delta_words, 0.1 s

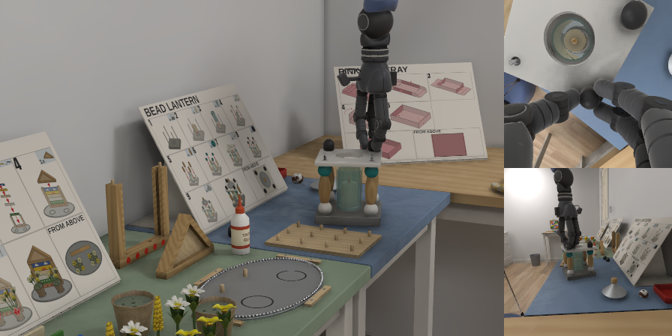R 265 371 1844, 0 100 0, -21 0 98, 15, tips 0 -20 176, 15 16 178, -15 18 178. Base. Camera 538, 0 23 97, 100 2 0

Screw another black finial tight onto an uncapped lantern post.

R left 1 cw 23 close 15t500511496i500493497m500493498 B500500500
